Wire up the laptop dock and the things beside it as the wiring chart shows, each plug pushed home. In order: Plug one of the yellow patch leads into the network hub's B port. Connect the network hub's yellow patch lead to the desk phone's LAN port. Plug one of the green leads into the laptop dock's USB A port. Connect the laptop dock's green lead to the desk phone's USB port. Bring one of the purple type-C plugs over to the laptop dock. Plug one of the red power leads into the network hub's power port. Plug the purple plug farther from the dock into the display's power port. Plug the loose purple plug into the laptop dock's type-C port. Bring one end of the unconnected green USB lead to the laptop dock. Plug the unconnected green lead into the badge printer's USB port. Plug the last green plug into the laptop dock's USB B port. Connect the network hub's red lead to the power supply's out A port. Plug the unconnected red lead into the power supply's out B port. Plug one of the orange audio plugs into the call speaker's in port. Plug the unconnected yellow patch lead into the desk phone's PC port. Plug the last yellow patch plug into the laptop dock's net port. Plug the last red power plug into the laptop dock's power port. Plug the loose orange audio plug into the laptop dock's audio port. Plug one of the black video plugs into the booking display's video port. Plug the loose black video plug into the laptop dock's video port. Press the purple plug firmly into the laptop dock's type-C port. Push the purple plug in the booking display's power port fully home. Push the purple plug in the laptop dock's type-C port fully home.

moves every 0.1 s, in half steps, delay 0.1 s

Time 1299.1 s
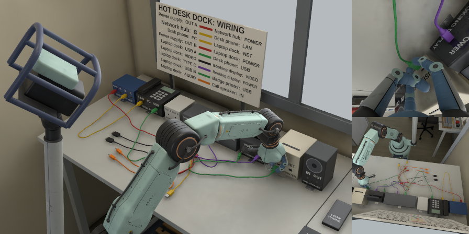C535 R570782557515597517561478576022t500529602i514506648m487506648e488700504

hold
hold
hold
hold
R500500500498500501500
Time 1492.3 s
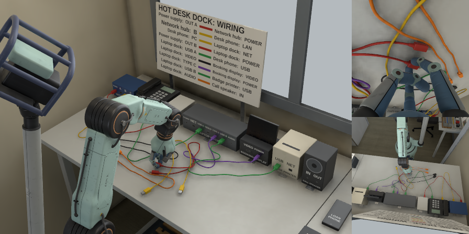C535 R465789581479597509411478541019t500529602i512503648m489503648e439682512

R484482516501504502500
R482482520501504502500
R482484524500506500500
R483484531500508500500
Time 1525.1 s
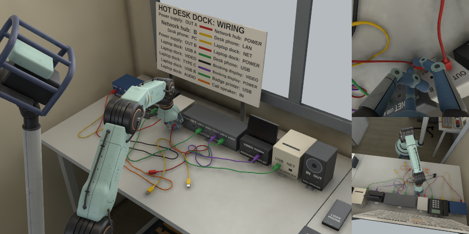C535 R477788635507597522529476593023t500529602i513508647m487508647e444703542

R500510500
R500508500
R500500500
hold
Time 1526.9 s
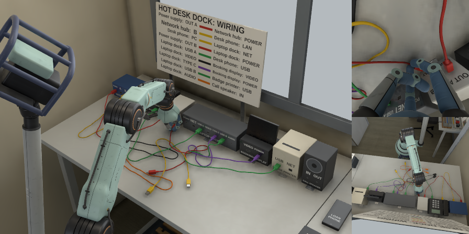C535 R477789635507597522529476593014t500528602i508504646m492503646e444703543

hold
hold
hold
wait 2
R499496494503502501500
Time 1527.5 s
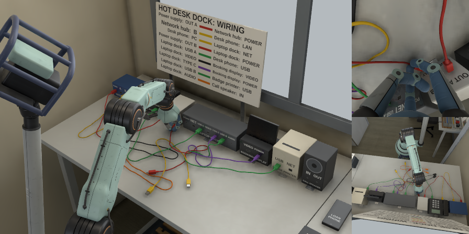C535 R477789635507597522529476593014t500528602i508504646m492503646e444703543

R497492488
R497490483500502500500
R497492483500504500500
R496492486500506500500
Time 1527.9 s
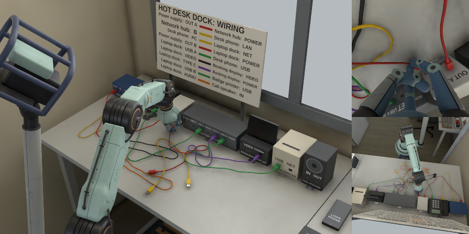C535 R476788633507597523530476592014t500529602i508504646m492503646e444701540

R496492486500508500500
R495494487500514500500
R496494489500518500500
R495494491500522500500
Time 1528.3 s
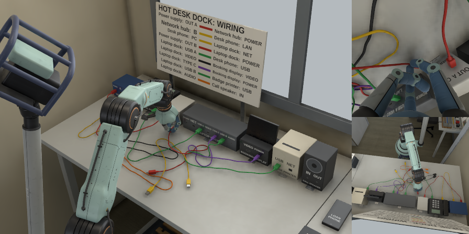C535 R475786629509597523537475590014t500528602i508503646m492503646e443698537

R495496491500526500500
R494500494500528500500
R495500496500530500500
R495500496500532500500
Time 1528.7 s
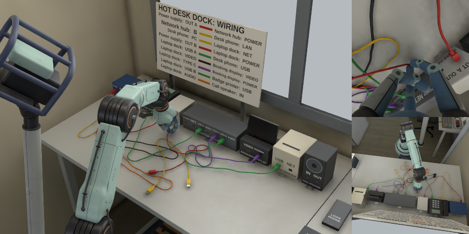C535 R474786628513597521553475581014t500529602i508503646m492503646e441697536

R496498498500532500500
R496498498498530501500
R498500497498530501500
R498502497500528500500
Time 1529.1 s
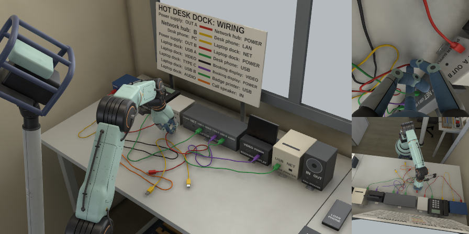C535 R474785627518597517571476566014t500529602i508503646m492503646e440697537

R496500498500528500500
R497500499500526500500
R499500498500526500500
R499500498500526500500
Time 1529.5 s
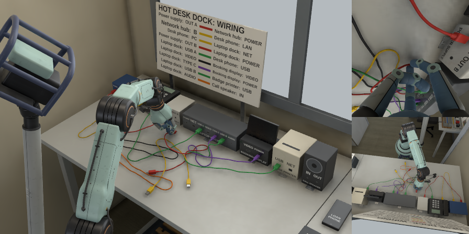C535 R473785626521597513584476549014t500528602i508503646m492503646e439698539

R499500498500524500500
R499500498500522500500
R500500500500522500500
R502500499500522500500
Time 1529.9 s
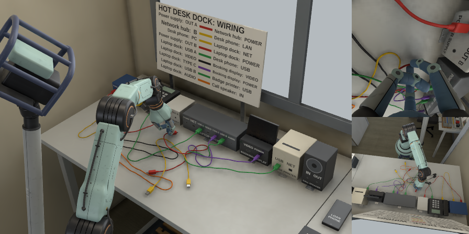C535 R473785626523597509591476533014t500529602i508503646m492503646e439699540

R501500497500520500500
R499500498500518500500
R500500500500518500500
R500500500500518500500
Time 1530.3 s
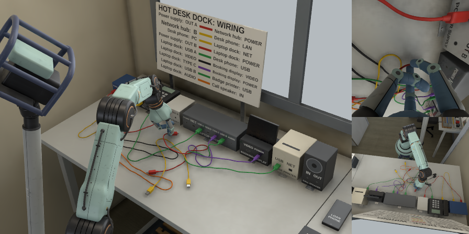C535 R473785625524597505595476518014t500528602i508503646m492503646e439700541

R500500500500518500500
R500500500500514500500
R500502500500512500500
R500500500500508500500
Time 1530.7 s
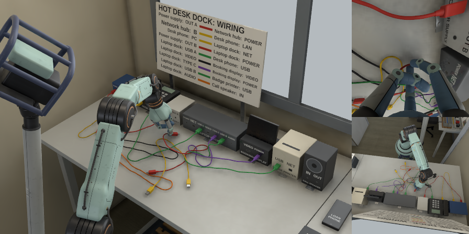C535 R473785625524597502597476506014t500529602i508503646m492503646e439701543

R500500500
hold
hold
hold
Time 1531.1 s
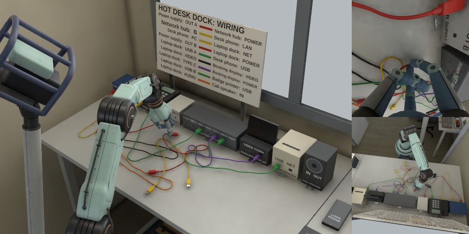C535 R473785625524597501597476502014t500529602i508503646m492503646e439702543

hold
R496498498500494500500
R492496498500488500500
R490496499500486500500
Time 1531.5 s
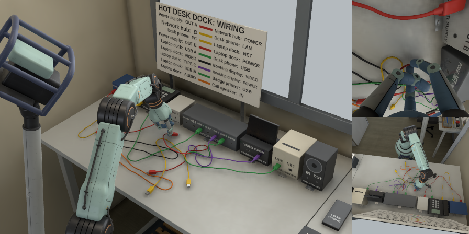C535 R473785625524597501597476504014t500528602i508503646m492503646e439701543

R490496499500484500500
R489494497500482500500
R489494497500480500500
R486494496500480500500
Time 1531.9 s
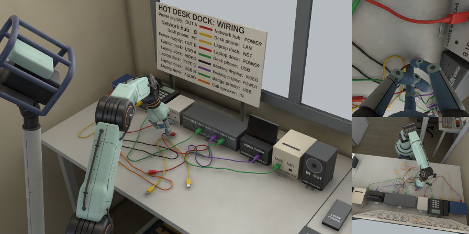C535 R471784625524597505596475516014t500529602i508503646m492503646e438699541

R486494496500478500500
R485494497500476500500
R483494498500476500500
R482494497498476501500
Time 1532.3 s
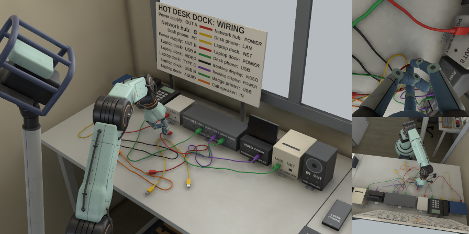C535 R468783624523597509591475532014t500528602i508503646m492503646e437696538

R482492497498474501500
R482494497500474500500
R480496498500474500500
R478494499500474500500
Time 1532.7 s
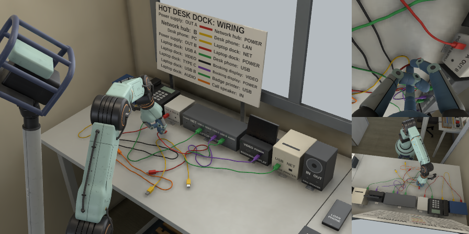C535 R463782623521597512584476549014t500529602i508503646m492503646e436694535

R478494499501474502500
R476494498501474502500
R474494499500472500500
R473496502500472500500
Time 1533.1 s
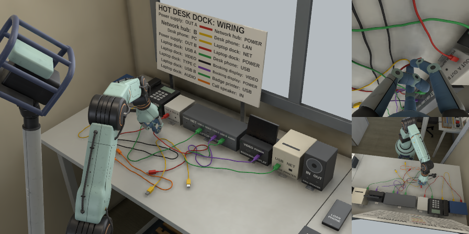C535 R458781623517597517572476565014t500529602i508503646m492503646e435691532

R473498502500474500500
R471496503500474500500
R469496506500474500500
R470496508500476500500
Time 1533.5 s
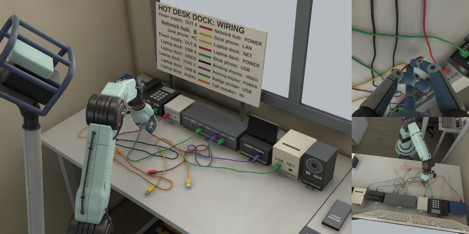C535 R452780624514597520557475579014t500528602i508503646m492503647e434690530

R471498510500478500500
R469498511500478500500
R469500514500478500500m503500499
R470500515500480500500
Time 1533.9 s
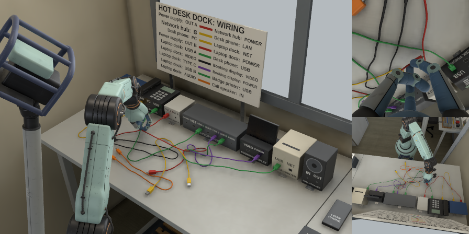C535 R445779626510597522542475587014t500529602i508503646m492503647e432690531

R471500517500482500500
R471500517500484500500
R474500515500486500500
R478500513501486502500
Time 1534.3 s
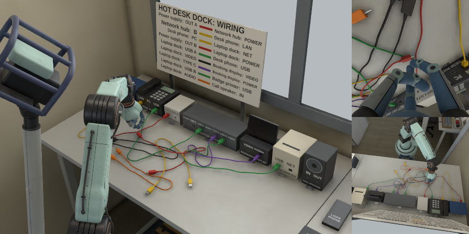C535 R439779630507597523529475593013t500528602i507503646m493504646e431691533

R479500512501488502500
R488500507500492500500
hold
R500500500
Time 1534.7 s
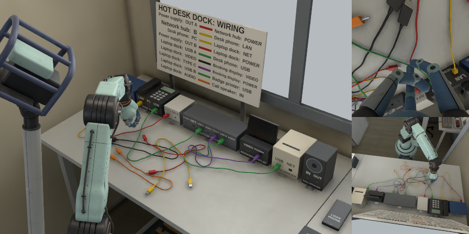C535 R435779632505597524521475595013t500529602i507503646m493504646e430692534

hold
hold
Ri510506500m490506500
hold
hold
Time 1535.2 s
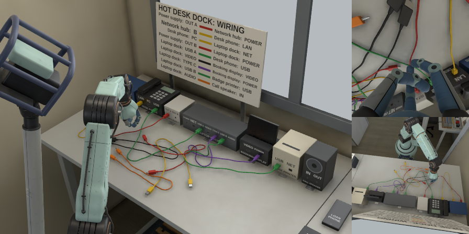C535 R435779632505597524521475595019t500528602i511506646m489506646e430692534

hold
hold
hold
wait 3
R510492494500492500500
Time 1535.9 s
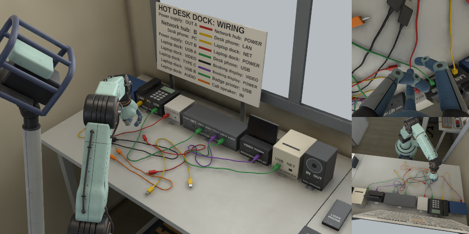C535 R435779632505597524521475595029t500529602i517509646m483510646e430692534

R521486485498480501500
R534488475497456499500
R544496472497438499500
R544508472497434499500
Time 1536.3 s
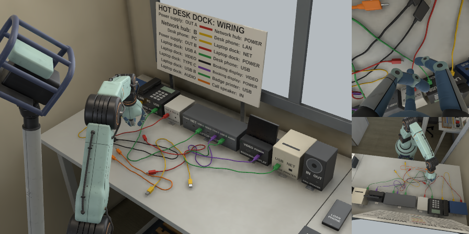C535 R440777628499597524497476597029t500529602i517509646m483510646e432690532

R535520477497442499500
R523526484497462499500
R512524493499484498500
R503514498500496500500
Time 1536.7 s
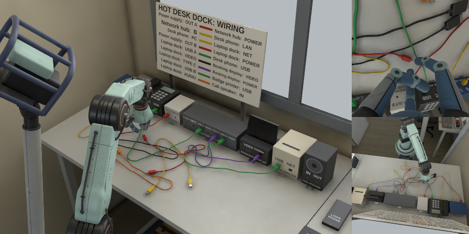C535 R447781624491597521464478590029t500528602i517509646m483510646e436691531

hold
R500502500500500500500
hold
hold
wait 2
